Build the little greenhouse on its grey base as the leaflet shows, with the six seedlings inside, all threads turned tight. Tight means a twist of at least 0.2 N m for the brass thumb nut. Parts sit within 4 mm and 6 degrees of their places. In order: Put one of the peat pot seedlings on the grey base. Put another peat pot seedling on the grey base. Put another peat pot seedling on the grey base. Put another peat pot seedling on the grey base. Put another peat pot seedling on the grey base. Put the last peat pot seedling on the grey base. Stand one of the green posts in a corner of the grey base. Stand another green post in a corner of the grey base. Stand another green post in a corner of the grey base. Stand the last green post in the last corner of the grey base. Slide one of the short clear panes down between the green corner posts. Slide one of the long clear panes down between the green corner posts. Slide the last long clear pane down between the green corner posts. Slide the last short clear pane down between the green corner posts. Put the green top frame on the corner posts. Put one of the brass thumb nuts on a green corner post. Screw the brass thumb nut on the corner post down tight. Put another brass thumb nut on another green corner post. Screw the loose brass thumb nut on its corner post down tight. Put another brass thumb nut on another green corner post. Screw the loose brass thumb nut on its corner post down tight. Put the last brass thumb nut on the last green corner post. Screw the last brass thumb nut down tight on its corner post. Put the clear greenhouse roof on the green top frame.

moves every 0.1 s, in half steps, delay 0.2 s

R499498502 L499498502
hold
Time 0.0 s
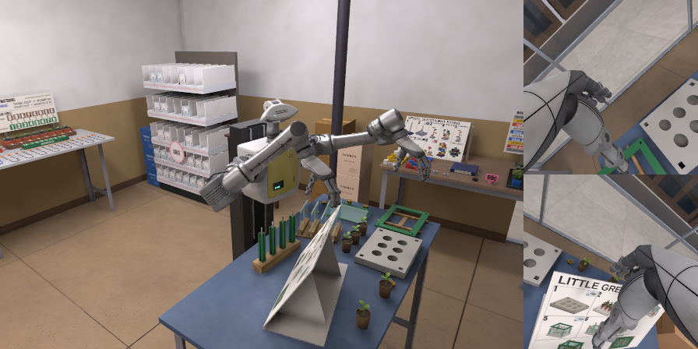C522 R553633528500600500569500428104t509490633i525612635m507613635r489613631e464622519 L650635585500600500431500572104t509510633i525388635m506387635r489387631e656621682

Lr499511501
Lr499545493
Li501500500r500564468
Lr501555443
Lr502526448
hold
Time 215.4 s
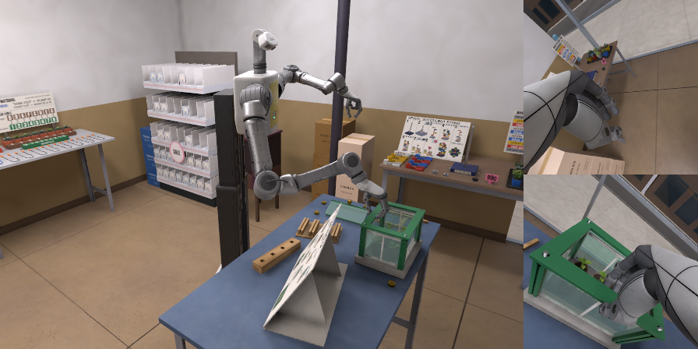C522 R614671567506600498582494443022t515530634i526568636m506569636r489569632e504641573 L637617779500600500400500501018t516466634i526432635m507432635r489456571e545561840

Rt502534487
Rt502534487
Rt502534487r500494498
R498498499500500500500t500518495i498490497m500494498r500497499
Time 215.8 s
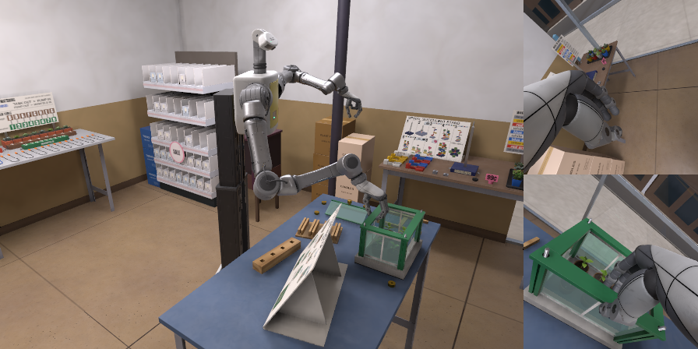C522 R614672567506600498582494443022t515530634i526568636m506569635r489569631e504641573 L637617779500600500400500501018t516466634i526432635m507432635r489456571e545561840

Rt500501500i500499500m500499500r500499500
Rt500499500i500501500m500501500r500501500
hold
Rt500500499i500501500m500501500r500501500
Ri500501500m500501500r500501500
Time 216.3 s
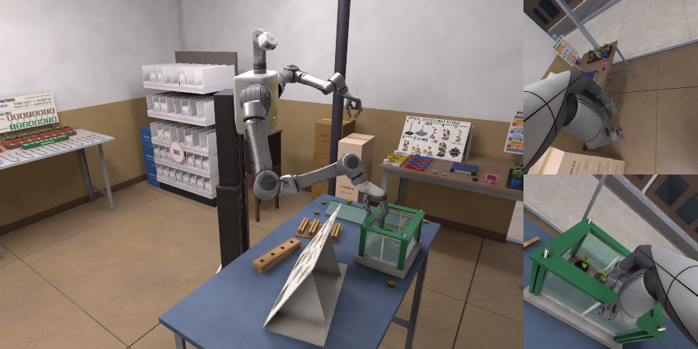C522 R614672567505600498582494443026t515528634i526570636m506570636r489570632e504641573 L637617779500600500400500501018t516466634i526432635m507432635r489456571e545561840

Rt499497500i500505500m500505500r500505500
Rt499493500i500508499m500508499r500508500
Rt499491500i499510499m500509499r500510500
Rt499495500
Rt500499500i499503500
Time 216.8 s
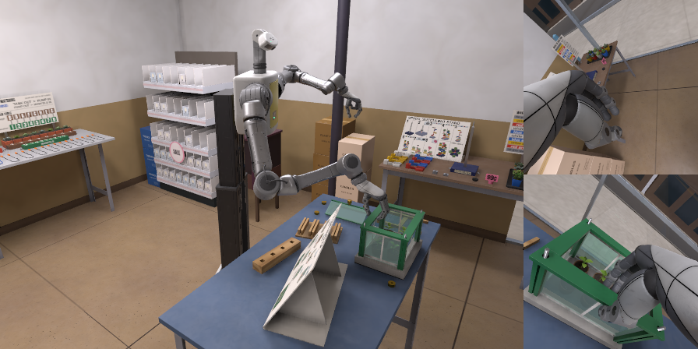C522 R614672567506600497582494443036t514523634i526576636m507576635r489576632e504641573 L637617779500600500400500501018t516466634i526432635m507432635r489456571e545561840

hold
hold
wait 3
R498488499
R498468499
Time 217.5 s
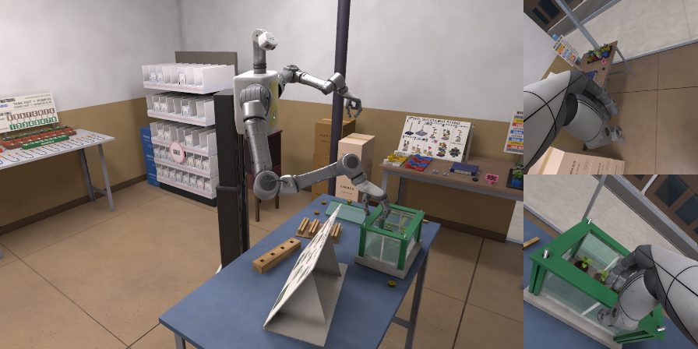C522 R614671567505600498582494443044t514521634i525581635m507580635r489581632e504641573 L637617779500600500400500501018t516466634i526432635m507432635r489456571e545561840

R498454499
R496454498
R496466498
R498482499
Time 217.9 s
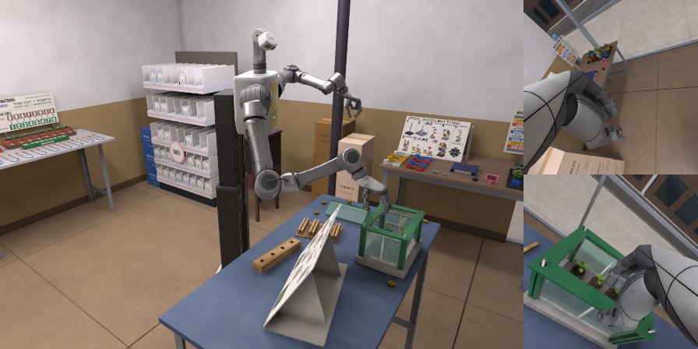C522 R614664567506600498582494443044t514521634i525581635m507580635r489581632e505639571 L637617779500600500400500501018t516466634i526432635m507432635r489456571e545561840

hold
hold
hold
hold
hold
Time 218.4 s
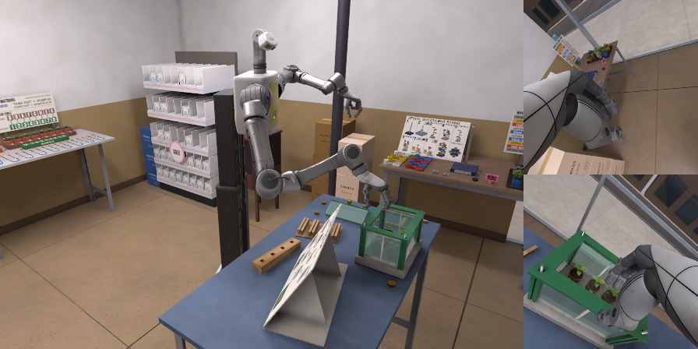C522 R614662567506600497582494443044t514521634i525581635m507580635r489581632e506639571 L637617779500600500400500501018t516466634i526432635m507432635r489456571e545561840

R497500501
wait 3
Rt500499501i500502501
Rt499493502i499509502m499491496r500494498
Rt497482502i496520502m499476479r499478486
Rt496475499i495526499m500468458r500462460
Rt497477497i494522497m501477452r500468451
Ri495512497m501491468r502485459
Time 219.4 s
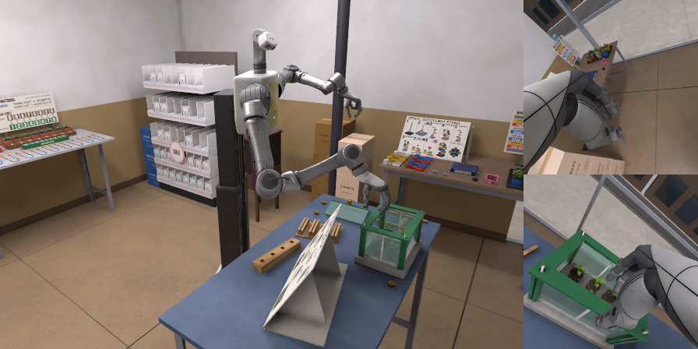C522 R614662567506600497582494443061t510500635i521604637m505551604r488549605e506639571 L637617779500600500400500501018t516466634i526432635m507432635r489456571e545561840

Rr501498480
Rm500500496r501499492
Rt500499500r500501495
hold
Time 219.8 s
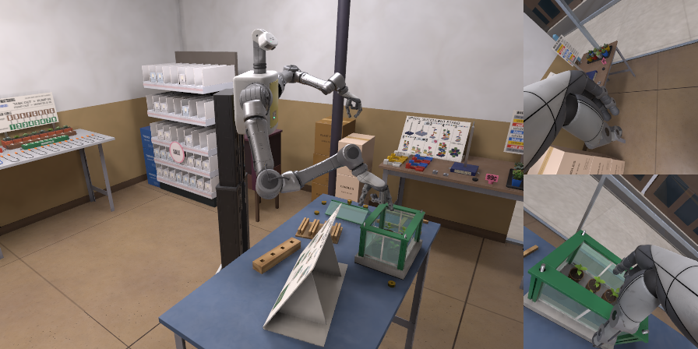C522 R614662567506600497582494443073t509491633i517612634m506547581r489542575e506639571 L637617779500600500400500501018t516466634i526432635m507432635r489456571e545561840

hold
hold
R491480509500494500500t501506501i500494501e498488487
R484466518500484500500t502509501i500490501
R474470536502470501500t502511501i500488501
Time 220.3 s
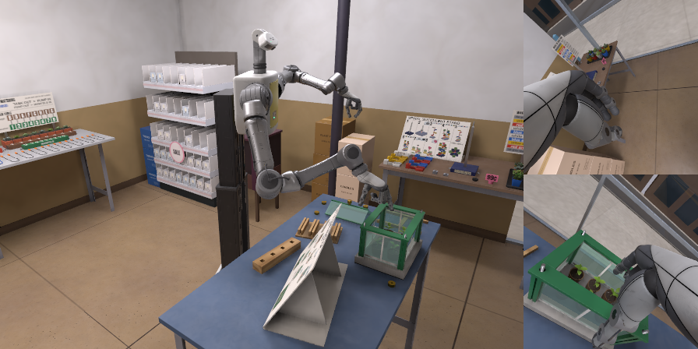C522 R614660568506600498583494445072t509491633i517611635m506547580r489543572e506638570 L637617779500600500400500501018t516466634i526432635m507432635r489456571e545561840

R467484550502460501500t502511500i500489500
R461496561502452501500t502510500i500490500
R457506565501446503500t502510500i500489500
R455514569501442503500t502510500i500489500
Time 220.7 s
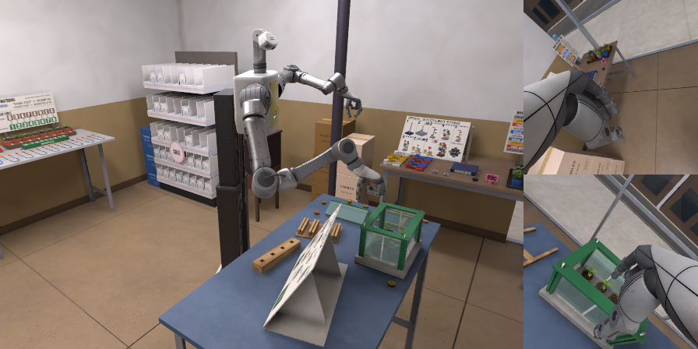C522 R609656576506600499594494465052t511504634i517597636m506547580r489543572e499634565 L637617779500600500400500501018t516466634i526432635m507432635r489456571e545561840

R455520569502442501500t502511500i500489500
R457522570504444502500t502510500i500489500
R457524570504444502500t502509500i500495500
R457526570502442501500t501507500i499495500
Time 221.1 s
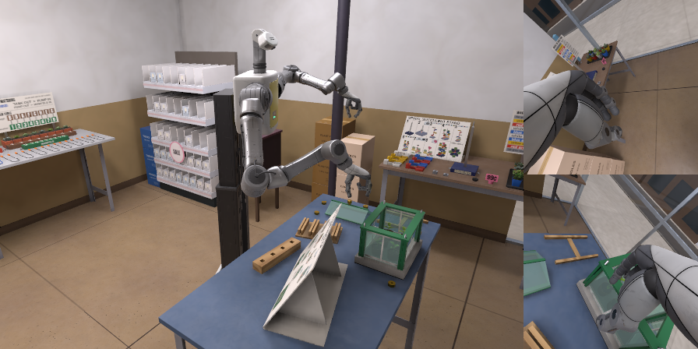C522 R598660594504600500599496512031t513518634i517582636m506547580r489543572e490629560 L637617779500600500400500501018t516466634i526432635m507432635r489456571e546561840

R455528569502442501500t499500500i500495499r500500499
R455528569501444503500t500511498i501482497m500500497r500500497
R457528570501444503500t500499500i500499500m501500500r500500499
R458530571502444501500t500501500i500501500m500500501r500500501
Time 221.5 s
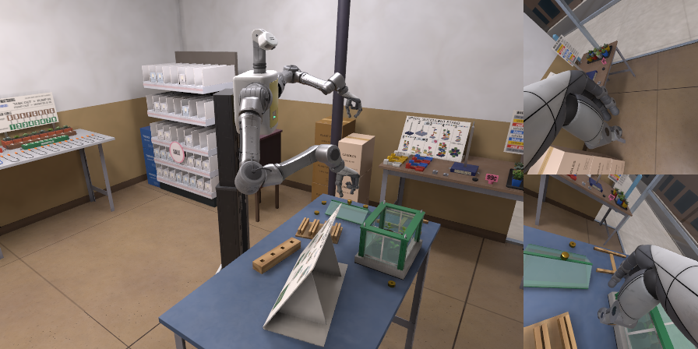C522 R589666609502600501585497552021t514523634i517574635m507547580r489543571e489624556 L637617779500600500400500501018t516466634i526432635m507432635r489456571e546561840

R457532570502444501500i499508501m500500502
R456534572502444501500
R456538572501444503500
R457544570499442502500
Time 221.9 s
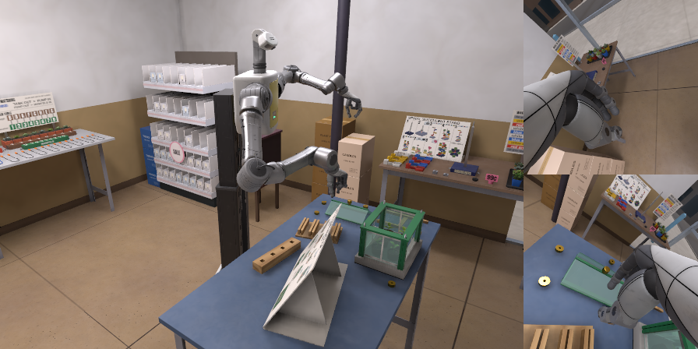C522 R580674624501600501557498582021t514524634i516576635m507547580r489543571e494621554 L637617779500600500400500501018t516466634i526432635m507432635r489456571e546561840

R458550568500444500500e546520520
R459562566500446500500e544530528
R462570559500452500500e544532532
R474562541500468500500e530528529
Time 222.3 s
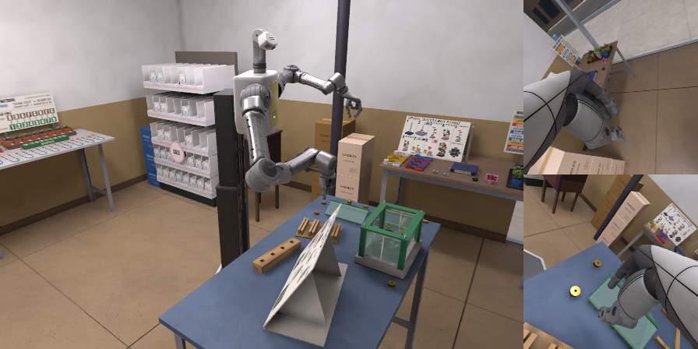C522 R571685639501600500518499598021t514524634i516576635m507547580r489543572e503625557 L637617779500600500400500501018t516466634i526432635m507432635r489456571e546561840

R485550519500484500500
R492528507
hold
hold
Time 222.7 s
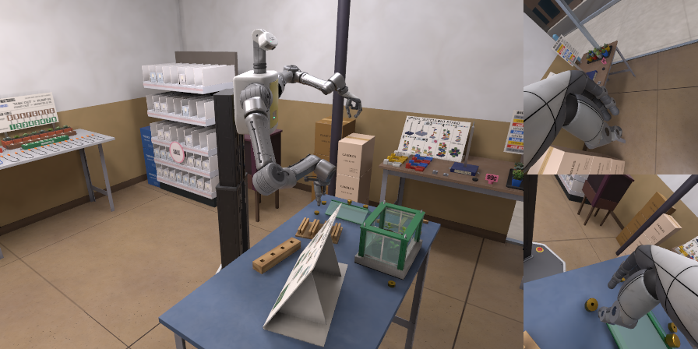C522 R568696645500600500502500600021t514524634i516576635m507547580r489543572e507630562 L637617779500600500400500501018t516466634i526432635m507432635r489456571e546561840

hold
R499526497499506502500
R499552497499510502500
R497558496500512500500
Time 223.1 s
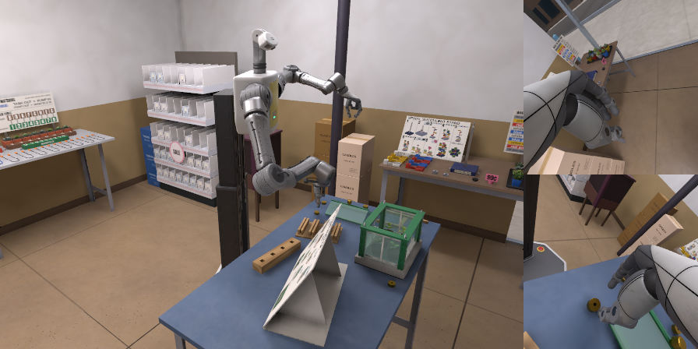C522 R568697645501600500503500600021t514524634i516576635m507547580r489543572e507631563 L637617779500600500400500501018t516466634i526432635m507432635r489456571e546561840

R496550498501512498500
R496530498
R498510499
R498500499500500500500
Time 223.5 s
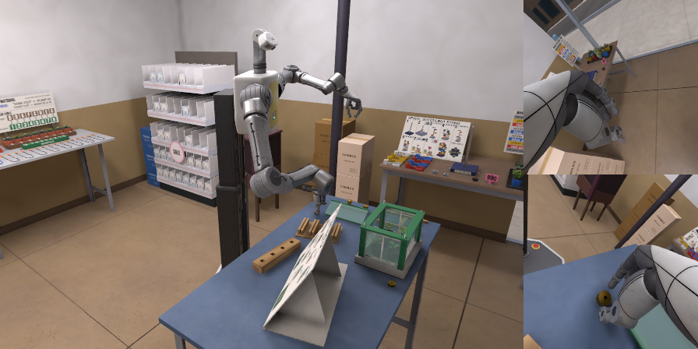C522 R568709645499600500511500599021t514524634i516576635m507547580r489543572e503635566 L637617779500600500400500501018t516466634i526432635m507432635r489456571e546561840

hold
Rt500502500
Rt501505500i500496500
hold
Rt501504500
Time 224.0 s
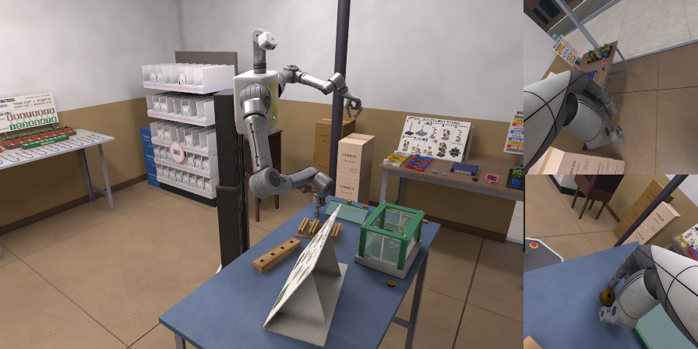C522 R568709645499600500512500599018t515527634i516575635m507547580r489543572e503635566 L637617779500600500400500501018t516466634i526432635m507432635r489456571e546561840

Rt501503500i500496500
Rt501503500i500496500
Ri500496500
Rt500503500i500496500
Rt500501500i500498500
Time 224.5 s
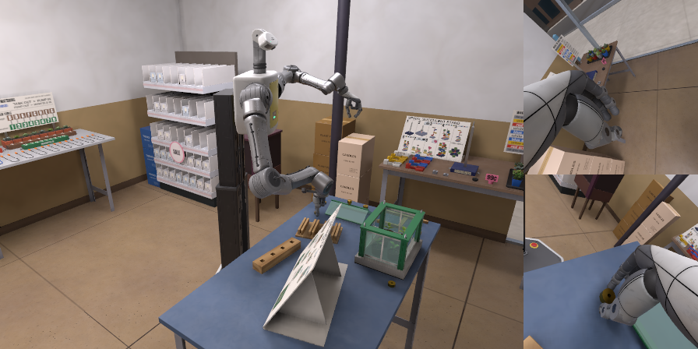C522 R568709645499600500512500599012t515531634i516570636m507547580r489543572e503635566 L637617779500600500400500501018t516466634i526432635m507432635r489456571e546561840

Rt500507498i501493498m500500498r500500498
Rt501512496i502488496m500500496r500500497
Rt501513496i502487496r500500497
Rt501514496i502487496m500500497r500500497
Rt501513497m500500497r500500497
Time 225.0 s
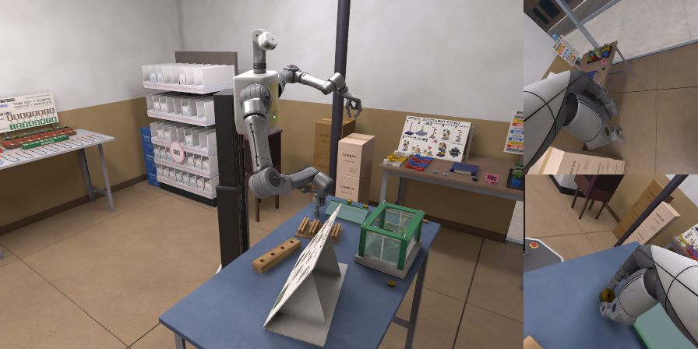C522 R568709645499600500512500599009t516532633i517568635m507547577r489543569e503635566 L637617779500600500400500501018t516466634i526432635m507432635r489456571e546561840

Rt501513497m500500497r500500497
Rt501513497m500500497r500500497
Rt501513496m500500497r500501497
R498494499t501513496m500500497r500501497
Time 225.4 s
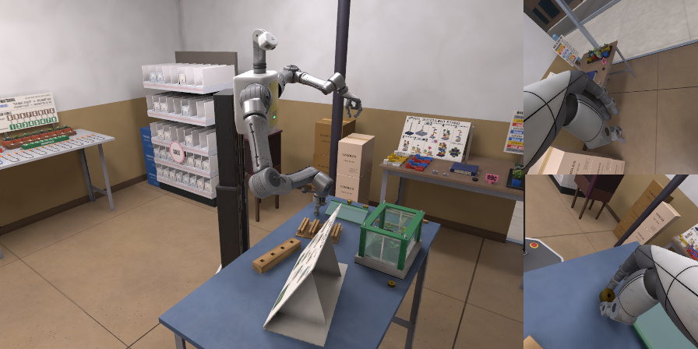C522 R568709645499600500512500599009t516532634i517568635m507547574r489543565e503635566 L637617779500600500400500501018t516466634i526432635m507432635r489456571e546561840

R501474498t501513496m500500497r500501497
R505450494t501513496m500500497
R516426483500504500500t501513496m500501497r500501498
R531410471500508500500t501513497
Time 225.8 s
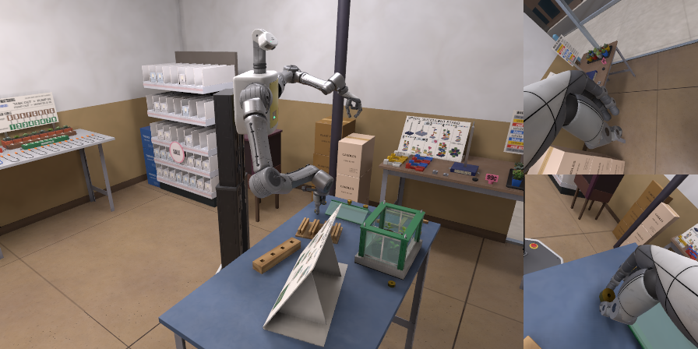C522 R568704645500600500512500599009t516533634i517568635m507547570r489545562e504633564 L637617779500600500400500501018t516466634i526432635m507432635r489456571e546561840

R548408455500512500500t501513497r500502499
R563414445500514500500t501513497
R571424438502516501500t501513496e530456473
R575432433502518501500t501513496
